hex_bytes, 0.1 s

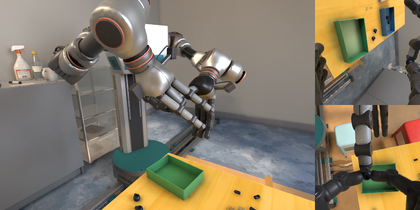R 27 131 413, 39 82 42, 73 0 -68, 9, tips 0 -15 128, 23 101 131, 0 11 129, -23 101 131. L 82 168 451, -49 64 -59, -58 -75 -32, 126, tips 0 75 145, 23 -74 147, 0 -74 147, -23 -74 147. Camera 308, -1 26 96, 100 4 0

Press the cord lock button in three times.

801800801800800800FFF8008008008008008008008008008008008007FF803820800800800000800800800800800800800800800800800800
